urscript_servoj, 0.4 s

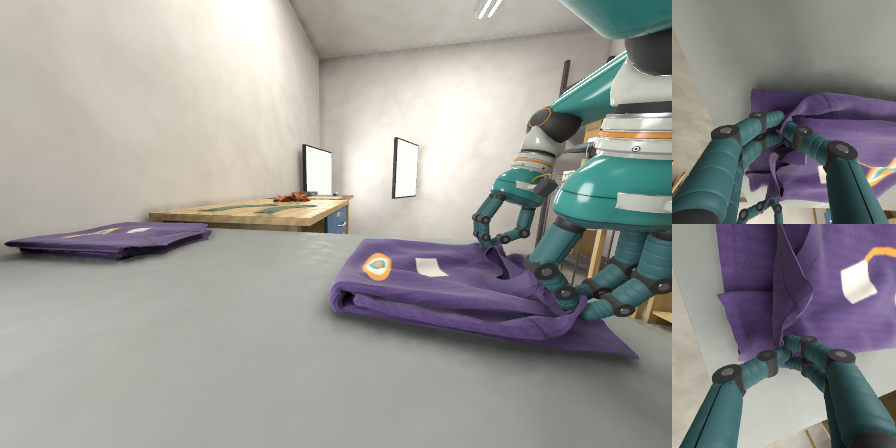R joints 54 120 -58 97 137 -53 -69, 417 -527 51, 19 26 -95, 58 74 32, 0, tips 0 -2 140, 12 6 145, -12 7 144. L joints 147 -22 -88 57 -78 67 159, 252 -365 49, 20 -16 -97, 64 77 0, 0, tips 0 5 142, 12 -7 145, -12 -7 144. Torso joints 386. Base. Head -28 10. Camera 178 -44 167, 87 -46 -17, -47 -88 0
servoj([0.9467, 2.0920, -1.0157, 1.6882, 2.3891, -0.9269, -1.2012]) # right
rq_move(255) # right
set_thumb([0.000, -0.002, 0.140]) # right
set_index([0.012, 0.006, 0.145]) # right
set_middle([-0.012, 0.007, 0.144]) # right
servoj([2.5578, -0.3770, -1.5446, 0.9999, -1.3547, 1.1693, 2.7827]) # left
rq_move(255) # left
set_thumb([0.000, 0.005, 0.142]) # left
set_index([0.012, -0.007, 0.145]) # left
set_middle([-0.012, -0.007, 0.144]) # left
set_torso([0.386])
set_base([0.000, 0.000, 0.0000])
set_head([-0.4893, 0.1757])

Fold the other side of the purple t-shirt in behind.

servoj([0.9107, 2.0486, -0.9130, 1.7082, 2.1614, -1.0040, -0.9985]) # right
set_thumb([0.000, 0.018, 0.127]) # right
set_index([0.012, -0.013, 0.133]) # right
set_middle([-0.012, -0.013, 0.134]) # right
servoj([2.5315, -0.3723, -1.5550, 1.0158, -1.3686, 1.1251, 2.7916]) # left
set_thumb([0.000, -0.019, 0.127]) # left
set_index([0.012, 0.014, 0.133]) # left
set_middle([-0.012, 0.014, 0.133]) # left
set_base([0.000, 0.000, -0.0001])
set_head([-0.4866, 0.1759])
